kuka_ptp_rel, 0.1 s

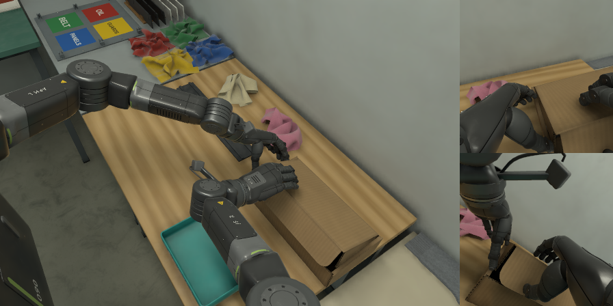R joints 80 12 -108 92 8 -78 107, 570 21 131, 52 -1 -85, 85 -2 52, 58, tips 15 10 124, 21 82 125, 4 84 125, -13 84 122, -27 86 109. L joints 73 32 -91 73 63 -34 66, 625 100 87, 1 -49 -87, -100 -8 3, 88, tips 15 5 124, 21 -99 125, 4 -98 125, -13 -99 122, -27 -98 106. Torso joints 378. Base. Camera 204 -342 841, 36 55 -76, 84 -54 0

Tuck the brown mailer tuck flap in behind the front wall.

R: PTP_REL {A1 -0.30, A2 -0.03, A3 -0.34, A4 -0.12, A5 -1.35, A6 -0.23, A7 0.65}
R: GRIP(42.0)
R: SET_thumb({thumb_x 0.4, thumb_y -0.9, thumb_z 0.1})
R: SET_ring({ring_x 0.0, ring_y -3.2, ring_z 0.0})
R: SET_little({little_x 0.1, little_y -2.7, little_z 0.0})
L: GRIP(73.2)
